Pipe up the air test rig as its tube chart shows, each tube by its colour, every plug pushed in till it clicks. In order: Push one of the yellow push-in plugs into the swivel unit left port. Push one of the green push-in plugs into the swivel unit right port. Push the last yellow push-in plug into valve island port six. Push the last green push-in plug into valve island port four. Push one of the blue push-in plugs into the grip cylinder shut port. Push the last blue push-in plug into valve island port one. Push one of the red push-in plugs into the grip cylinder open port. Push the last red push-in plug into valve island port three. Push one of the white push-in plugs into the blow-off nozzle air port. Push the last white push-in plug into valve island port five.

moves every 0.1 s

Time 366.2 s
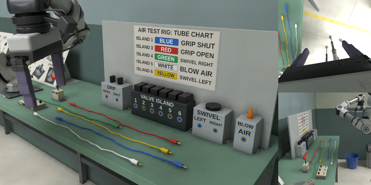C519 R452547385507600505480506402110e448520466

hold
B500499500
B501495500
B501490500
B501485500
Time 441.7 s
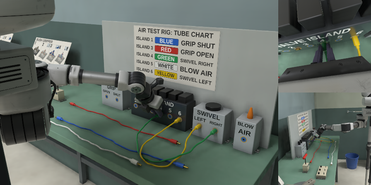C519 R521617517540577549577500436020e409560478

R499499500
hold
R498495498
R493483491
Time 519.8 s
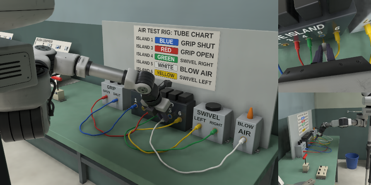C519 R526617505537582544577500436014e417548479

R500500500
hold
hold
R501500502
R502500504
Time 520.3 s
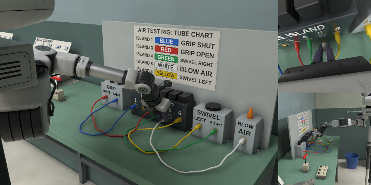C519 R527617505537582544577500436014e418548479

R503501504e505496500
R504500504e506498501
R504499504e504500501
R504500504
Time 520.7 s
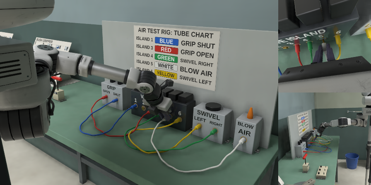C519 R528617507537582544577500436014e419548480

R503501505
R504500505
R505500505
R505500506
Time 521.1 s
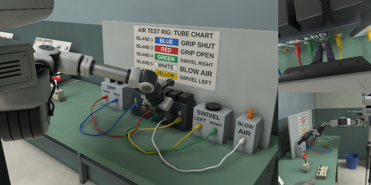C519 R529617509536582544577500436014e421548480

R505500506
R506500507
R507500508
R506500508
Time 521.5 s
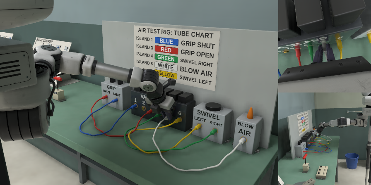C519 R530617510536583543577500436014e422548480

R504500505
R503500503
R501500501
R500500500
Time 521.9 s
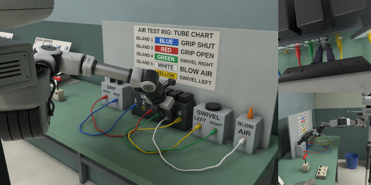C519 R530617510536582544577500436014e422548480

R498500498
hold
R498500497
hold
hold
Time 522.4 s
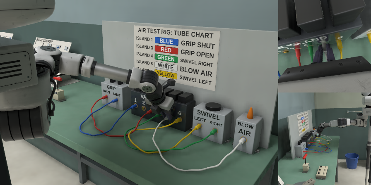C519 R530617510537582544577500436014e421549480

R500499500500500500500
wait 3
R499500500500500500518
hold
hold
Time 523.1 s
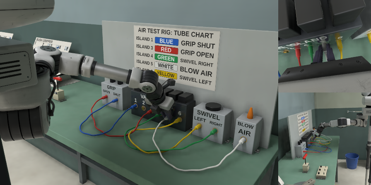C519 R530617510537582544577500436014e421549480

hold
hold
R500499499
R499497498
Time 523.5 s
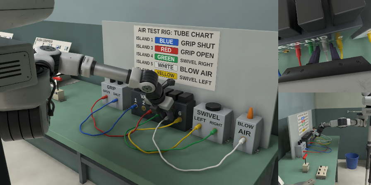C519 R530617510537582544577500436032e421549480

R494486492
R489475486499499500500
R486468482
R484468481
